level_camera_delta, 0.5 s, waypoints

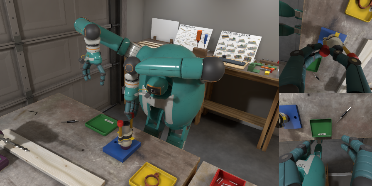R -203 449 1005, 0 100 0, -82 0 57, 79, tips 0 -49 145, 12 48 146, -12 48 147. L -14 538 836, 0 100 1, -35 1 -94, 14, tips 0 16 144, 12 -16 146, -12 -15 146. Base. Camera 721, 2 45 89, 100 -4 0

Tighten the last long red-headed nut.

R500501500500500500499t500500500i500500500m500500500 L498499503500635501486t500465478i500531484m500528486 B500500500
